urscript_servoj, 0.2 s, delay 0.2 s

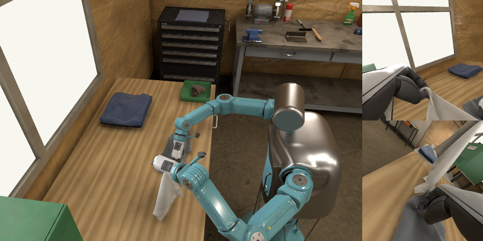R joints 94 20 -88 67 107 -55 -40, 604 -22 855, 1 3 -100, 19 98 3, 0, tips 16 46 122, 20 62 126, 4 57 124. L joints 95 54 -40 88 88 -72 30, 614 267 1177, 18 -56 -81, -95 11 -30, 0, tips 17 -41 124, 22 -54 125, 5 -51 123. Torso joints 210. Base. Camera 447 947 1979, 11 -76 -64, -99 -15 1
servoj([1.6492, 0.3514, -1.5362, 1.1757, 1.8656, -0.9521, -0.7024]) # right
rq_move(255) # right
set_thumb([0.016, 0.046, 0.122]) # right
set_index([0.020, 0.062, 0.126]) # right
set_middle([0.004, 0.057, 0.124]) # right
servoj([1.6609, 0.9393, -0.6902, 1.5323, 1.5418, -1.2598, 0.5268]) # left
rq_move(255) # left
set_thumb([0.017, -0.041, 0.124]) # left
set_index([0.022, -0.054, 0.125]) # left
set_middle([0.005, -0.051, 0.123]) # left
set_torso([0.210])
set_base([0.000, 0.000, 0.0000])

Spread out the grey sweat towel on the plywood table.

servoj([1.6916, 0.3934, -1.5932, 1.2876, 1.7537, -0.8719, -0.4420]) # right
set_thumb([0.020, 0.074, 0.105]) # right
set_index([0.020, 0.032, 0.112]) # right
set_middle([0.005, 0.046, 0.118]) # right
servoj([1.6629, 0.9416, -0.6881, 1.5396, 1.5405, -1.2608, 0.5355]) # left
set_thumb([0.021, -0.077, 0.103]) # left
set_index([0.019, -0.030, 0.112]) # left
set_middle([0.005, -0.044, 0.118]) # left
